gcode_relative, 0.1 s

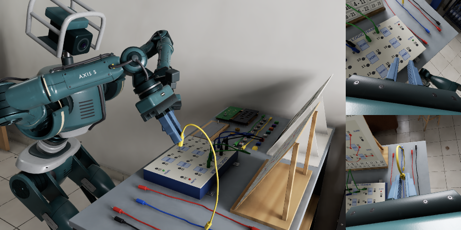R 549 -328 277, 56 -6 -83, -11 -99 0, 11. L 415 10 145, 29 -58 -76, -90 -43 -2, 22. Base. Camera 742 -1000 600, -27 89 -36, 96 30 0

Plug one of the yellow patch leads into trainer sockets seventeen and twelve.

T1 G91 G1 X3.9 Y-2.7 Z13.2 A-0.2 B0.0 C1.3 S0.0
